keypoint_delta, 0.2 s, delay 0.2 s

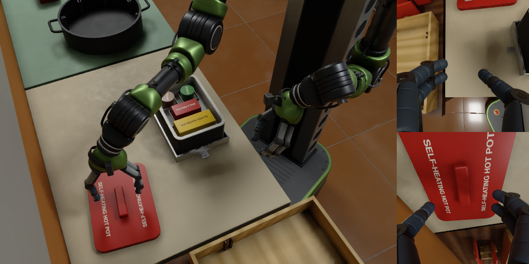R -207 868 485, 6 97 -22, 96 0 28, 88, tips 0 -53 146, 12 53 147, -12 52 147. L 164 775 570, -50 77 -40, -30 27 91, 47, tips 0 32 145, 12 -31 146, -12 -31 147. Base. Camera 947, 0 79 62, 100 0 0

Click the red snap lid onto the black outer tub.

R502540500532501509467501490t500520500i500482500m500480500 L500500500501499496499501504t500500500m500500500 B500500500
